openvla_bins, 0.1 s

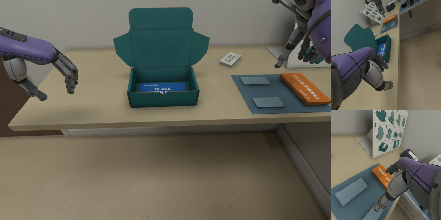R 389 -154 494, -1 69 73, 91 -29 28, 96, tips 15 -9 124, 21 102 125, 4 104 126, -13 104 122. L -241 -42 354, 0 68 73, -86 37 -34, 39, tips 15 -20 124, 21 -74 125, 4 -74 125, -13 -75 121. Base. Head 0 47. Camera 1143, 0 -68 -73

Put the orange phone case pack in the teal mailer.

143 130 133 127 137 138 255 128 128 128 128 128 128 128 128 128 128 128 128 128 128 128 128 128 128 105 128 128 128 128 128 128 128 128 128 128 128 128 128 128 128 128 128
